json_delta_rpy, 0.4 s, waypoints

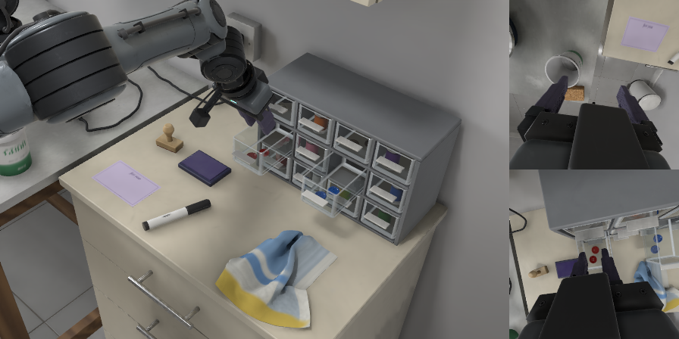R 662 -382 967, 49 0 -87, 0 -100 0, 28. L 390 -40 986, 0 0 -100, 0 -100 0, 94. Camera -20 -929 1608, 59 48 -66, 65 -76 3

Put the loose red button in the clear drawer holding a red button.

{"right": {"position": {"x": -18.2, "y": 0.7, "z": 19.4}, "grip": 0.72}, "left": {"position": {"x": 0.0, "y": 0.1, "z": 0.1}}}
